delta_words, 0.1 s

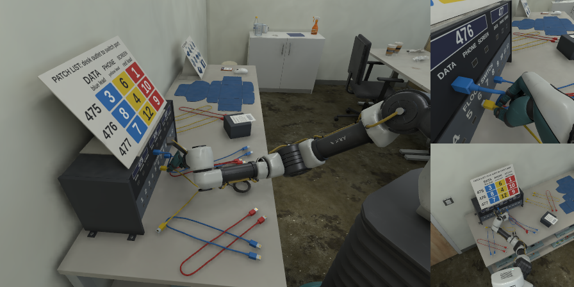R -172 599 684, -64 77 6, 9 0 100, 0, tips 15 36 125, 16 53 126, 6 44 71, -10 40 63, -21 39 57. Base. Camera 683, 0 58 81, 100 0 0

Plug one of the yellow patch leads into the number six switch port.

R up 1 away 1 tipaway 0t503528488i505472487m500500497r500500498l501501498 B500500500
